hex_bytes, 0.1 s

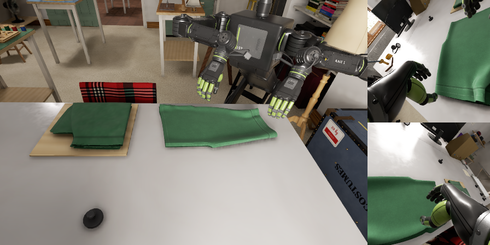R 134 483 741, -1 100 -1, -57 -1 -82, 51, tips 15 14 124, 21 79 125, 4 80 125, -12 80 121, -27 82 109. L 383 490 655, 0 100 1, 66 -1 75, 50, tips 15 -14 125, 21 -79 125, 4 -79 125, -12 -80 122, -28 -82 110. Base. Camera 618, 2 66 75, 100 -3 0

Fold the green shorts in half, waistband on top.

85879980A7E081B8437978008008008008008008008008008008008008008008007D77D48147F68218927A8800800800800800800800800800800800800800800800800800800
